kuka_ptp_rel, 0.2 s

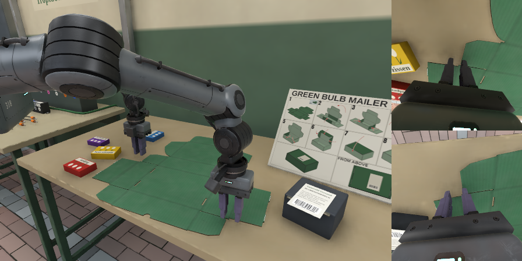R joints 101 34 -129 67 -63 20 78, 598 -357 38, 1 -1 -100, -74 68 -1, 27. L joints 99 22 -115 110 -67 1 44, 413 90 39, 0 0 -100, 74 -67 0, 18. Torso joints 352. Base. Camera 374 -795 458, 28 89 -37, 95 -31 -3

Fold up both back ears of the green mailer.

R: PTP_REL {A1 -2.01, A2 0.09, A3 1.96, A4 -1.24, A5 -0.66, A6 -1.24, A7 -1.01}
R: GRIP(0.0)
L: PTP_REL {A1 -1.06, A2 -0.37, A3 -0.60, A4 -0.73, A5 0.68, A6 -0.93, A7 -0.47}
L: GRIP(0.1)
